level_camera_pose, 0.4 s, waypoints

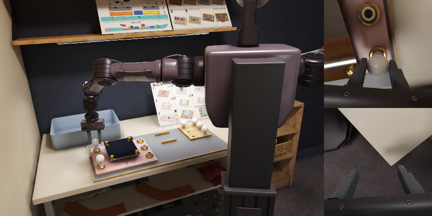R 566 537 1265, 0 100 0, 28 0 96, 69. L -375 598 1183, 0 100 0, -100 0 -8, 38. Base. Camera 1459, -1 34 94, 100 4 0
R641634566500600500528500596069 L406649546500600500400500492038 B500500500

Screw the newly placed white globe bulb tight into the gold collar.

R642634566499600500527500596069 L406649546500600500436500577036
